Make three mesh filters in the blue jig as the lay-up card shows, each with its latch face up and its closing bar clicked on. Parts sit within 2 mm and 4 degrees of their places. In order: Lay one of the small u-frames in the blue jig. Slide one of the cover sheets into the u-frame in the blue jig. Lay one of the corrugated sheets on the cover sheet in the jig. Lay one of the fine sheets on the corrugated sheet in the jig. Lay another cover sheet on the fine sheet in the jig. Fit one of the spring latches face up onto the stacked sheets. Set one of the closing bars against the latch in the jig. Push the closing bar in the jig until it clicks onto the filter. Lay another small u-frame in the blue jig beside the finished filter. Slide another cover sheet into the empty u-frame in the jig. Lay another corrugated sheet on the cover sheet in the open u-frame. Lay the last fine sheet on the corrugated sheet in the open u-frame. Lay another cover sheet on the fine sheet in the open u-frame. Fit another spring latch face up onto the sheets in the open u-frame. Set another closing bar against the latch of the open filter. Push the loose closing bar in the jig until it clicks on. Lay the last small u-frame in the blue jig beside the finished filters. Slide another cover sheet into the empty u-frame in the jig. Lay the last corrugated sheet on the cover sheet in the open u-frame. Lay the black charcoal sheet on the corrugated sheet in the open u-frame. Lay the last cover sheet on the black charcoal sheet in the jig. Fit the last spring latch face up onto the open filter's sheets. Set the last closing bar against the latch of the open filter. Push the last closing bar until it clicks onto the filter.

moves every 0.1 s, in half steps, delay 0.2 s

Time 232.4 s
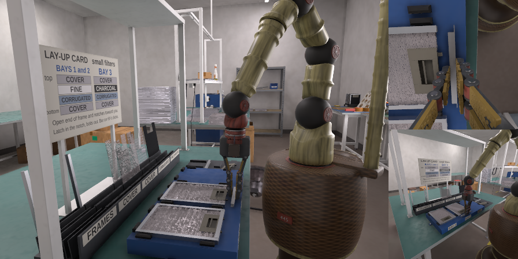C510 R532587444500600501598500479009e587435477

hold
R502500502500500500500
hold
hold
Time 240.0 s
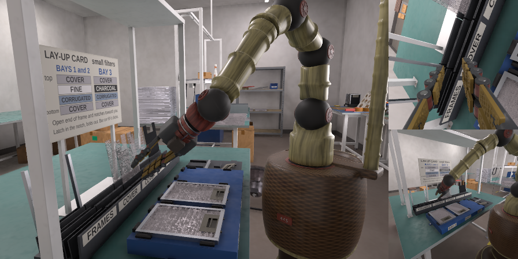C510 R460560424424558529565566537031e572451457

R458510494549474509500
R459508492549474511500
R459508492549474509500
R459508492549474509500
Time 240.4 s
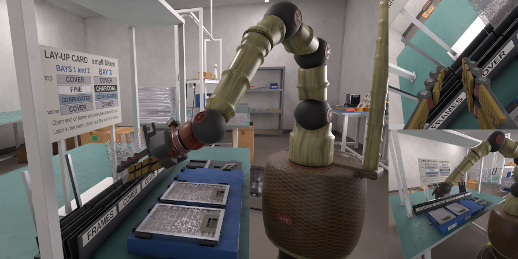C510 R451562422416544532554553566031e565459450

R458508494549474509500
R460508494547476511500
R460508494545476511500
R467506493537480507500
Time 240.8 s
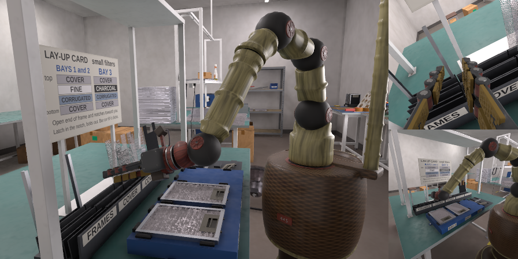C510 R442564420408528529536528589031e559467446

R474504496530484504500
R484502498522488503500
R490500501516492504500
R494498501508496503500
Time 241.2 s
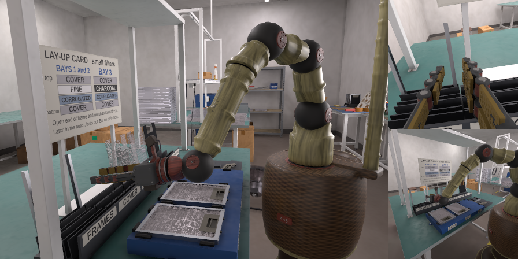C510 R435566418404517522523505597031e554472445

hold
hold
hold
hold
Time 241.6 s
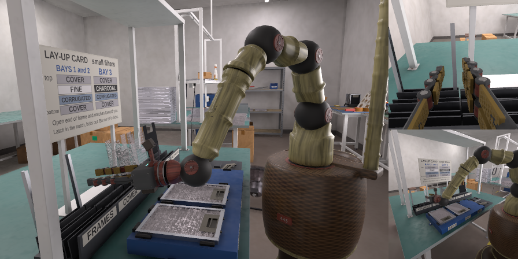C510 R434566418403515520520500598031e553474445

R489498506
R475500508500500500497
R460504510500500498500
R452506511500500498493
R449504515
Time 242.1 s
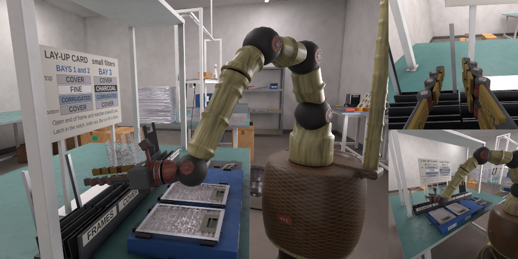C510 R429567419403515520521500598031e550475446

R454504513500500500495
R462500511
R475500506
R490498503
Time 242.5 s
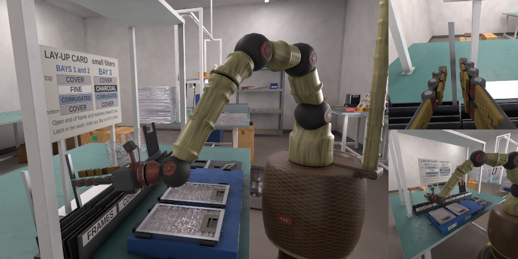C510 R419569421403515521521500598022e545479447

R498496502
R502496502
R502496502500500500484
hold
hold
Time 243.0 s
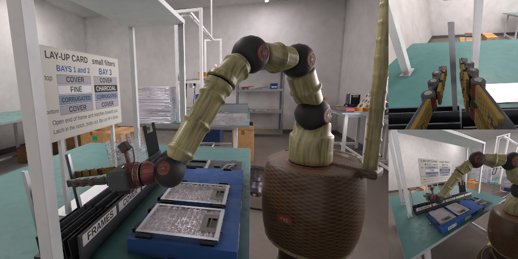C510 R417569422403516521521500598022e544480447

hold
hold
hold
hold
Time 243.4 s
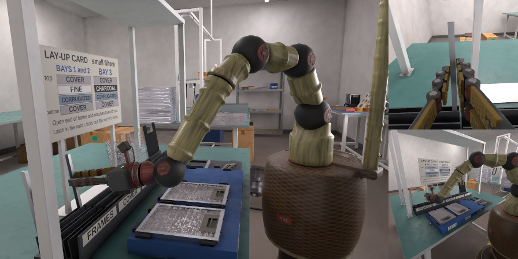C510 R417569422403516521521500598009e544480447

hold
hold
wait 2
R500478502
R496460501
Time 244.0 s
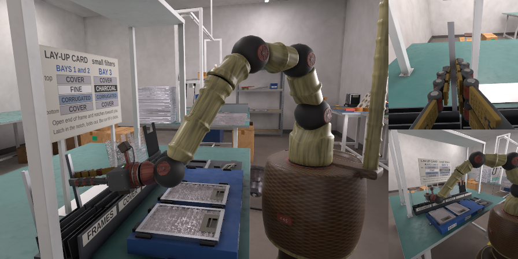C510 R417569422403516521521500598008e544480447

R493440503
R493434505
R493420503
R502416502
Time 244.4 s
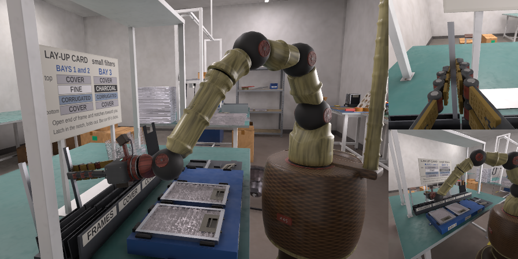C510 R416559422403516521521500598009e546474449

R541428494
R587454484
R621474475
R631482475494502499500
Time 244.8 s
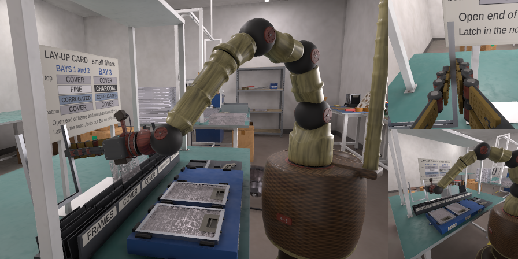C510 R424545420403516520521500598008e555463452

R624492482480510497500
R610492492464520495500
R589498501451528491500
R572498506443532490500
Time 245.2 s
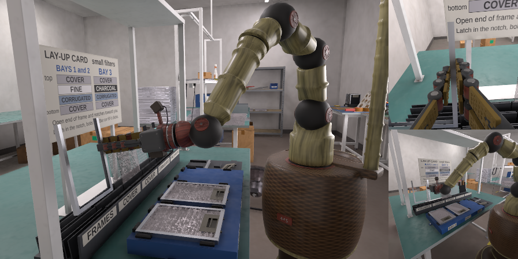C510 R449542416405520524527512596008e570454451

R563500509439532487500
R561500509437534487500
R563498509435534488500
R564500507435534488500
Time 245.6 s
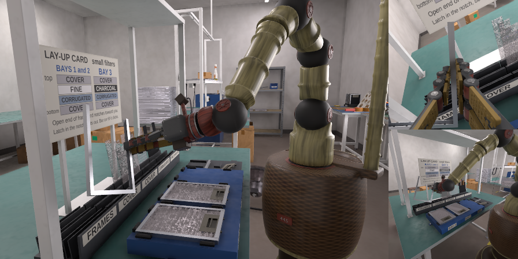C510 R462543417412537531546543578008e579447455

R563498509437534487500
R561498509437534487500
R559500509437536487500
R557504508439538487500
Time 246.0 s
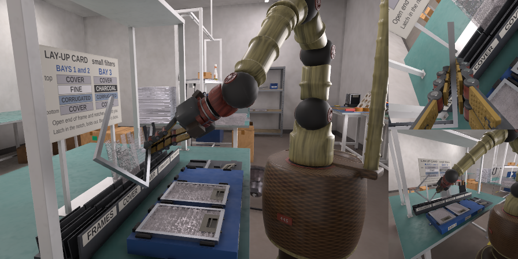C510 R475543418424557529564566539008e587441463

R553510510443542488500
R549516513447548486500
R540522514454554485500
R534526515458558484500
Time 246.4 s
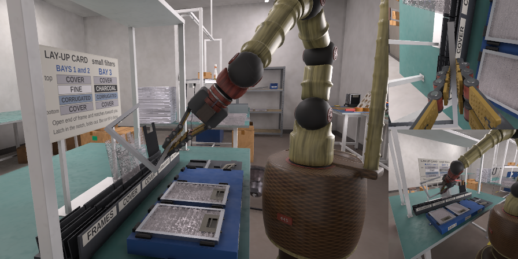C510 R487544420436573522573567490008e593437471

R526534516464560483500
R522538517468562481500
R522538517473564480500
R520536517473564480500
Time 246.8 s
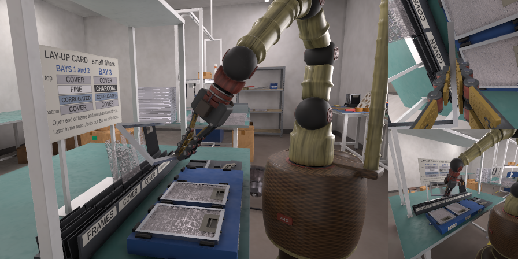C510 R494552423456587522562547438008e590437470

R520536517472562482500
R519536519472562482500
R521534519472562482500
R520534517472560482500
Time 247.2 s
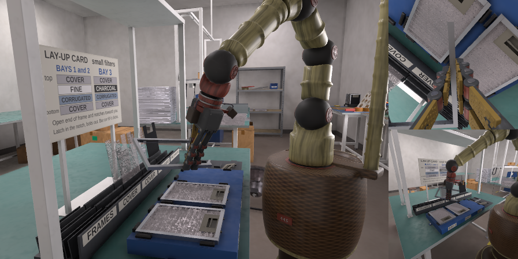C510 R498559425476595520535528411008e584439469

R518532515474556482500
R514532512478548485500
R511544510483538489500
R509556507489526492500
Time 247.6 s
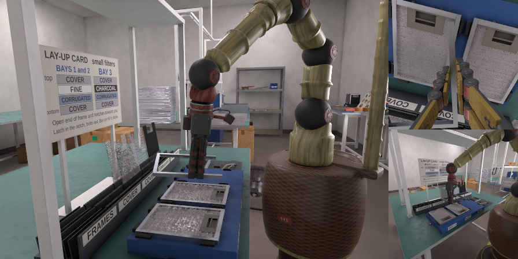C510 R502568428496600506492505400008e579440472

R507554505493514495500
R504540503
R502518502
R502504502500500502500
